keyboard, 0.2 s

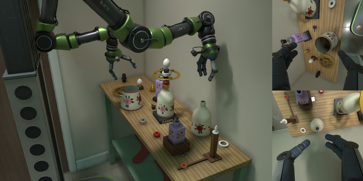R 306 473 1093, -1 100 3, -33 -3 94, 39, tips 0 -28 145, 12 28 147, -12 28 147. L -80 550 1352, 46 88 12, -85 48 -22, 106, tips 0 63 146, 12 -61 147, -12 -61 147. Base. Camera 792, -1 44 90, 100 3 0

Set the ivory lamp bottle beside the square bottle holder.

R> f20 L> f19
